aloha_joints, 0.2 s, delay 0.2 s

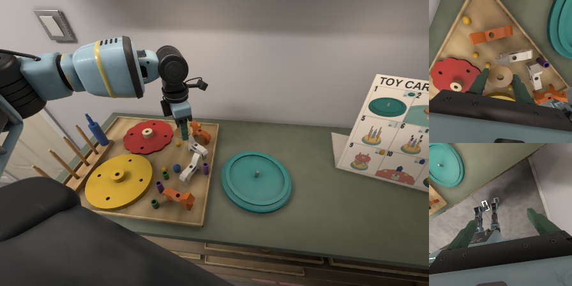R joints 144 55 -68 123 -47 115 -98, 300 -246 364, 0 0 -100, 0 -100 0, 110. L joints 122 51 -99 97 94 -87 2, 525 291 110, 0 1 -100, -70 -72 0, 51. Torso joints 425. Base. Head 23 46. Camera 179 31 485, 64 27 -72, 39 -92 0
[2.130, 0.883, -1.720, 1.698, 1.642, -1.518, 0.037, 0.46, 2.509, 0.961, -1.189, 2.151, -0.823, 2.014, -1.715, 1.00, 0.425, 0.000, 0.000, 0.000, 0.400, 0.801]

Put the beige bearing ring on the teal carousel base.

[2.143, 0.631, -1.697, 1.700, 1.682, -1.520, 0.288, 0.37, 2.504, 0.964, -1.191, 2.155, -0.827, 2.011, -1.717, 1.00, 0.426, 0.000, 0.000, 0.000, 0.399, 0.801]
